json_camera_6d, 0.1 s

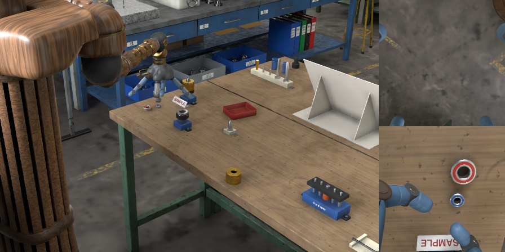R -136 -129 2506, 0 89 46, 14 -45 88, 41, tips 0 -31 162, 143 0 160, 0 30 163, -146 0 158. L -717 -333 2396, 10 82 56, 52 43 -74, 195, tips 0 110 179, 110 0 179, 0 -110 179, -110 0 179. Base. Camera 1094, 0 -89 -46
{"right": {"position": [-0.136, -0.129, 2.506], "rotation": [-0.990, -0.063, 0.128, 0.142, -0.454, 0.880], "gripper": 0.041, "thumb": [0.000, -0.031, 0.162], "index": [0.143, 0.000, 0.160], "middle": [0.000, 0.030, 0.163], "ring": [-0.146, 0.000, 0.158]}, "left": {"position": [-0.717, -0.333, 2.396], "rotation": [0.851, -0.362, 0.380, 0.515, 0.434, -0.739], "gripper": 0.195, "thumb": [0.000, 0.110, 0.179], "index": [0.110, 0.000, 0.179], "middle": [0.000, -0.110, 0.179], "ring": [-0.110, 0.000, 0.179]}, "base": [0.000, 0.000, 0.000]}

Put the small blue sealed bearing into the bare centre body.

{"right": {"position": [-0.138, -0.132, 2.507], "rotation": [-0.999, -0.015, 0.035, 0.038, -0.456, 0.889], "gripper": 0.042, "thumb": [0.000, -0.031, 0.162], "index": [0.147, 0.000, 0.156], "middle": [0.000, 0.031, 0.162], "ring": [-0.146, 0.000, 0.157]}, "left": {"position": [-0.717, -0.333, 2.395], "rotation": [0.851, -0.362, 0.381, 0.515, 0.434, -0.739], "gripper": 0.195, "thumb": [0.000, 0.110, 0.179], "index": [0.110, 0.000, 0.179], "middle": [0.000, -0.110, 0.179], "ring": [-0.110, 0.000, 0.179]}, "base": [0.000, 0.000, 0.000]}
